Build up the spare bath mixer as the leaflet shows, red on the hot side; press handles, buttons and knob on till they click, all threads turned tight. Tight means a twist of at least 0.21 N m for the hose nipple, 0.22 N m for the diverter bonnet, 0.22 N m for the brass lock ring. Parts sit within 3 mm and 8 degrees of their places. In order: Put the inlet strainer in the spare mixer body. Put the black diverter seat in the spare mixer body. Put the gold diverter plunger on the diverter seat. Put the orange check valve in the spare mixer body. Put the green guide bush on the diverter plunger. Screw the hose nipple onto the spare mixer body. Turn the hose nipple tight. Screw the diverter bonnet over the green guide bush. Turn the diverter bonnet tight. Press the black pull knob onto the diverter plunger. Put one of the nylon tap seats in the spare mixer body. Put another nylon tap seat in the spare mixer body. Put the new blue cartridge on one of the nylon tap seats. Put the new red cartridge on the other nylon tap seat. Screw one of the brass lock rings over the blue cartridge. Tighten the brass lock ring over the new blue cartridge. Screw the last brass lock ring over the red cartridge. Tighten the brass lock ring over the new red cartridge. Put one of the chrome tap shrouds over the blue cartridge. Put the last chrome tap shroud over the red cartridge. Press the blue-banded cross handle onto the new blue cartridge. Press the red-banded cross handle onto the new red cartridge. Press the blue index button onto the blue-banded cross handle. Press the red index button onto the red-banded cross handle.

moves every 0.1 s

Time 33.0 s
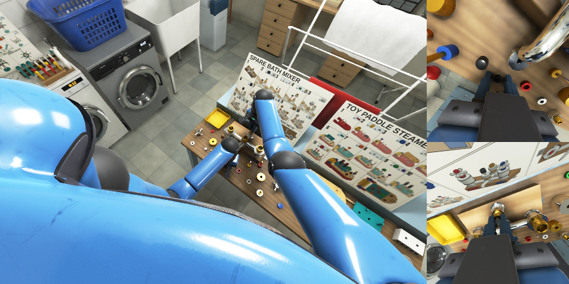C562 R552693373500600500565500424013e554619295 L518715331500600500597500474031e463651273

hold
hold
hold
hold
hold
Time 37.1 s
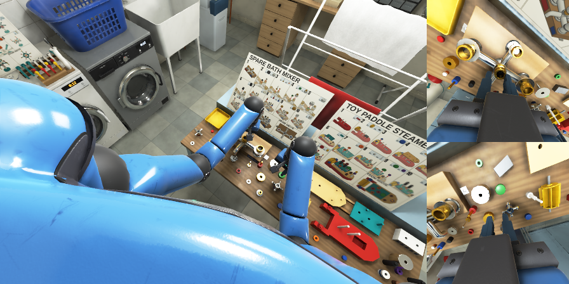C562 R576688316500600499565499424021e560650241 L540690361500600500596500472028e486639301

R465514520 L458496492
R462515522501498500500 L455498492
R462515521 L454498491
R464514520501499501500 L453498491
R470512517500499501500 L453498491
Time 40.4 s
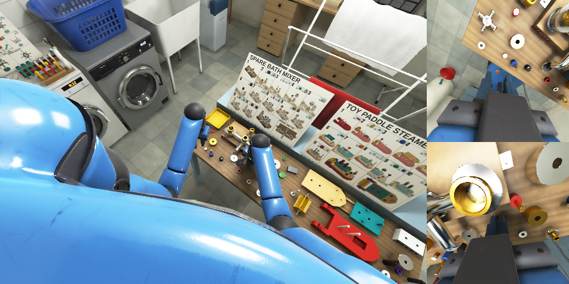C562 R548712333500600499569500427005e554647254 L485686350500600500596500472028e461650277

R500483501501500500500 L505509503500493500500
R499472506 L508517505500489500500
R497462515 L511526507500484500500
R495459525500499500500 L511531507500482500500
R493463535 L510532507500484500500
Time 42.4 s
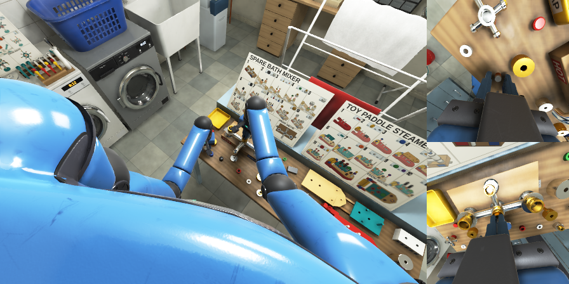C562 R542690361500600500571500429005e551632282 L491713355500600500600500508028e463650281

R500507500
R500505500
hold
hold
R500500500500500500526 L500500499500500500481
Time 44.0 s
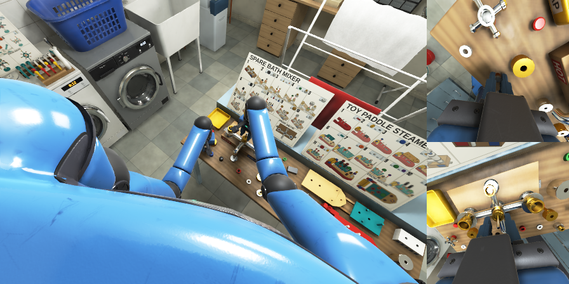C562 R542688361500600500571500429031e551632281 L491713355500600500600500508013e462650280

R503476499 L506481503
R508477497 L516474509
R515480494 L526470516
R527488490 L533468518
R539497486 L536469518
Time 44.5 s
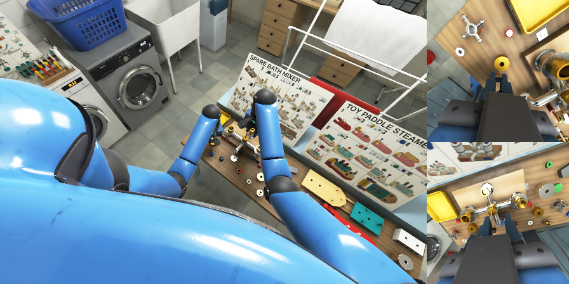C562 R549677359500600501571501429031e554633280 L502699361500600500600500508013e468648289

R545508483 L538471517
R547518482 L539473516
R545526483500499499500 L541477514
R542530483 L544483513500501500500
R540533484 L546492512
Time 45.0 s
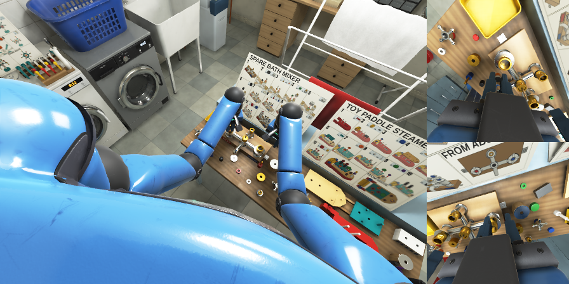C562 R574688350500600500571500430031e563639271 L524686370500600500600501508013e481640304

R539535486500500500500 L548500510
R538536486 L548504506
R535534487 L546505504
R527527489 L536504502
R518519492 L523502500
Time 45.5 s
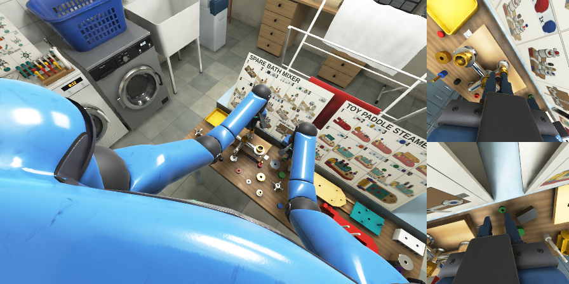C562 R592705343499600500571501430031e569641266 L547687374499600500600501507013e497628313

R509509496 L511501500
hold
hold
hold
R499507500 L499503498
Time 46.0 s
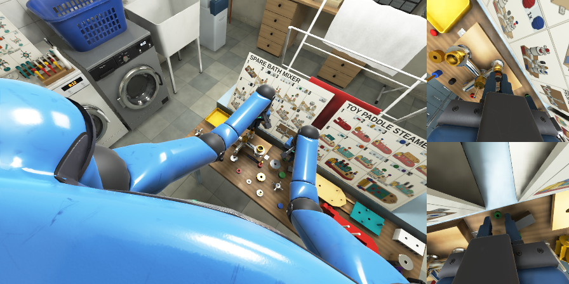C562 R596709342500600500571500430031e571641266 L552687374500600500600500507013e499626314

R499513500499499500500 L499506498
R500515500 L499507499
R500513501 L500507500
R499507500 L500506500
L499504500
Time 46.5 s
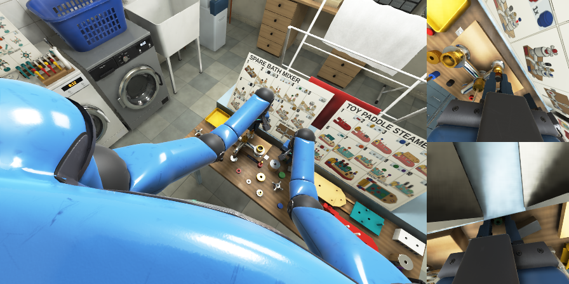C562 R595715342500600499572500430031e571640268 L552691373500600500600500507013e499626314

L499504499
L499504500
L500503500
hold
hold
R500500500500500500482 L500500500500500500511
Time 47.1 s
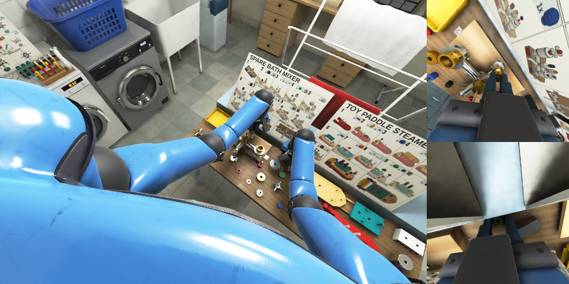C562 R595716342500600500572500430031e571640268 L552693373500600500600500507013e499626314

hold
hold
hold
L500500500
hold
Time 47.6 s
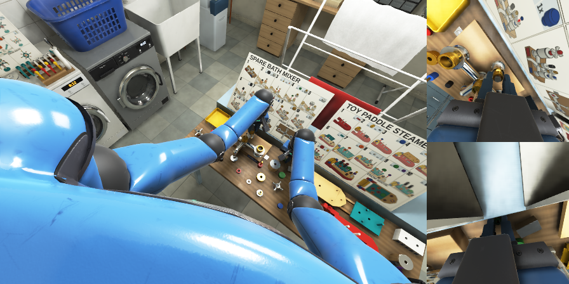C562 R595716342500600500572500430017e571640267 L552693373500600500600500507024e499626314

hold
hold
R500500500500500500495 L499494499
L499484499
L496477495
L491474489
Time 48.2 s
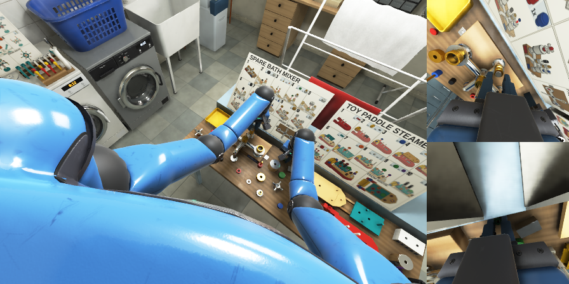C562 R595716342500600500572500430017e571640268 L551688373500600500600500507024e498628312

L485477483
L482481479
R497494500 L478488474
R492485502 L473495467
R484475506 L468501463
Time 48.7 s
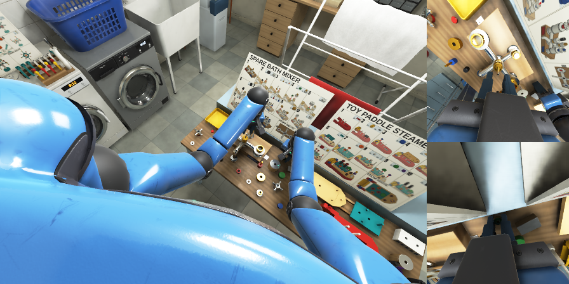C562 R594713342500600500572500430017e570640267 L540678359500600500600500507024e488639301

R474467510 L466506460
R466464512500501500500 L465509459
R462464513 L465511460
R461465514 L465512460
R460467516 L466511460
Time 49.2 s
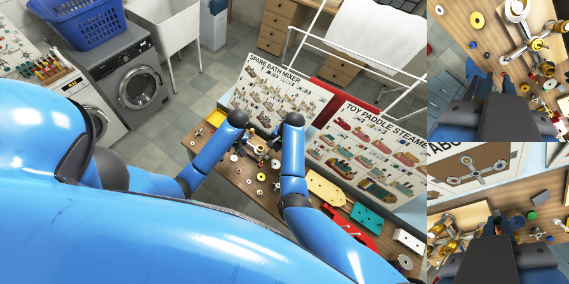C562 R576694349500600500571500430017e564639270 L521683338500600500600500507024e470649281

R458470516 L466509460
R456473516 L466508461
R455477516 L471506466
R454482517500501500500 L479504475
R459489515 L487502485
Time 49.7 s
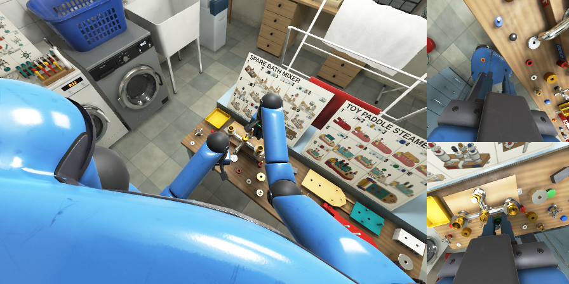C562 R554680357500600500571499430017e554634279 L506686319500600500600500507024e453651262

R469498512
R482502508
R493501503
R499500500
hold
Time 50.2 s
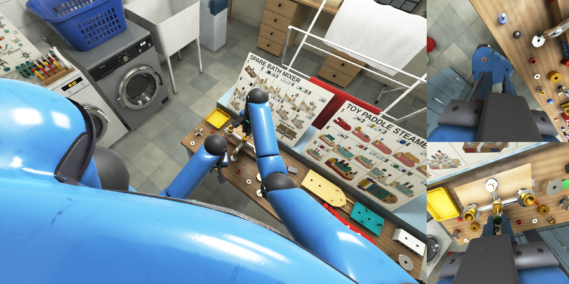C562 R541679361500600500571499429017e550631282 L504687317500600500600500507024e451651261

hold
hold
R500503501
R501506502 L500500500
R501506501
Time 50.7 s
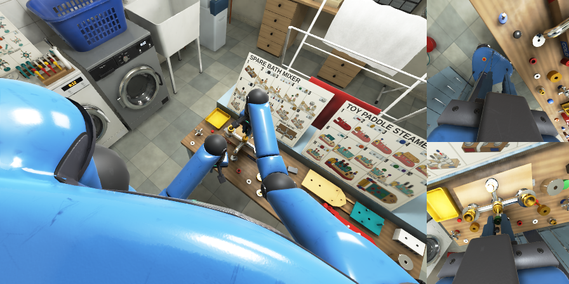C562 R542680361500600500571499429017e551631283 L504687317500600500600500507024e452651261

R500507500
R500513499
R500517499
R500519500
R500519500
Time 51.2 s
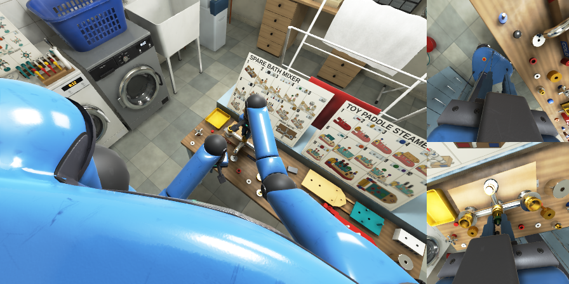C562 R542687361500600499571499429017e551631282 L504687317500600500600500507024e452651261

R500513500
R500507500
hold
hold
hold
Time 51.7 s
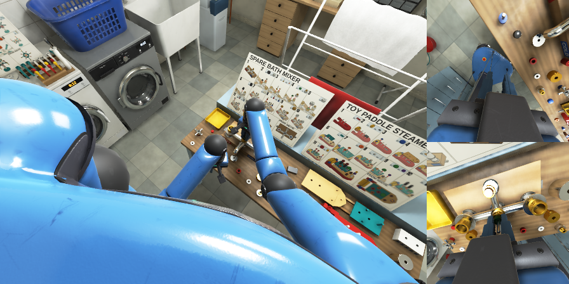C562 R542692362500600500571500429017e550631282 L504687317500600500600500507024e451651261

hold
R500500500500500500511 L500500500500500500520
hold
hold
hold
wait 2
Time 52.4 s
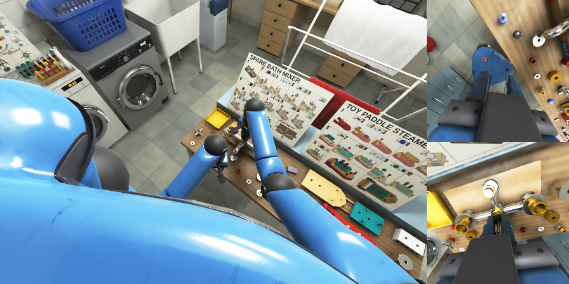C562 R542692362500600500571500429019e550631282 L504687317500600500600500507044e451651261

hold
hold
R500496499
R500490499
R500487500
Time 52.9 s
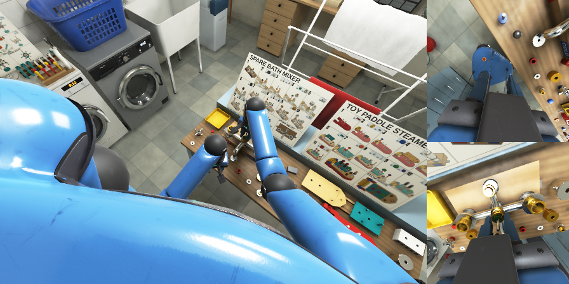C562 R542690361500600500571500429028e550631282 L504687317500600500600500507044e451651261

R500486500
R500486500
R500487500
R500487499
R501487498
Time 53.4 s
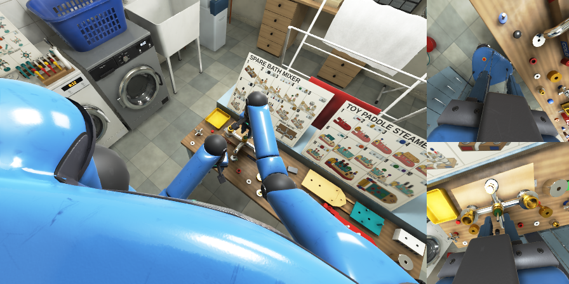C562 R542683361500600500571500429028e550631282 L504687317500600500600500507044e451651261

R504490497
R507494494
R509497491
R510498491
R513498489
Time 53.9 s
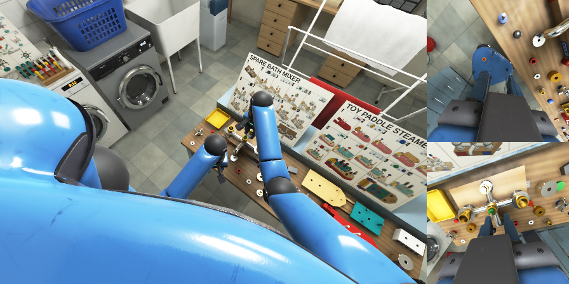C562 R546680358500600500571500429028e552634279 L504687317500600500600500507044e451651261

R516499485
R523500479 L505501498500498500500
R531501470 L513504495500494500500
R536503464 L523508490500490500500
R538504462 L533512486500485500500
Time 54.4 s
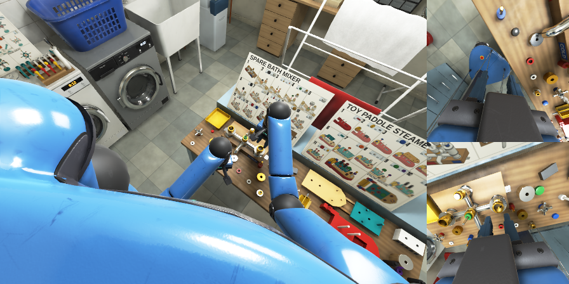C562 R560680344500600500571500429028e558641267 L509689315500600500599500516044e453651262

R538505461 L540514485500482500500
R537505460 L541514485500482500500
R536505460 L541514485500482499500
R535505459 L541514484500481499500
R534504458 L541514484500481499500
